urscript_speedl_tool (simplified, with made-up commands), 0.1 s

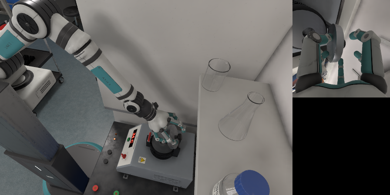R 142 706 392, 71 68 -16, 41 -59 -69, 78, tips 0 -45 148, 46 -16 147, 29 40 147, -30 38 148, -45 -15 147. Camera 1856, 2 76 65, 100 -2 0

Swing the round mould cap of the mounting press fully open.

speedl(in_tool([0.043, 0.064, 0.006, -0.12, 0.11, -0.03]), a=5)
rq_move(133)
set_thumb([0.000, -0.018, -0.012])
set_index([0.000, 0.000, 0.000])
set_middle([0.000, 0.000, 0.000])
set_ring([0.000, 0.000, 0.000])
set_little([0.000, 0.000, 0.000])
